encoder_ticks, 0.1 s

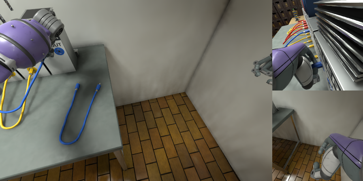R joints 84 89 -64 93 116 -65 -1, 422 -402 193, -26 41 -87, 96 17 -20, 16, tips 17 25 107, 17 68 108, 6 43 74, -10 40 66. L joints 87 36 -59 61 23 -98 128, 635 416 124, 37 11 -92, 28 -96 0, 1, tips 12 -39 104, 17 -63 109, 7 -45 62, -10 -44 56. Torso joints 469. Base. Head 0 52. Camera 140 1 501, 62 0 -79, 0 -100 0
3002,3059,1321,3101,3372,1307,2032,16,17,25,107,17,68,108,6,43,74,-10,40,66,3036,2461,1377,2742,2307,934,3501,1,12,-39,104,17,-63,109,7,-45,62,-10,-44,56,469,0,0,2048,2048,2639

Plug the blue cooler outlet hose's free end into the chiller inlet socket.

3002,3051,1320,3091,3370,1304,2031,15,17,26,106,17,69,108,6,44,74,-10,40,66,3052,2437,1373,2702,2303,956,3485,0,20,-59,90,24,-31,88,7,-45,62,-10,-43,56,469,0,0,2048,2050,2639
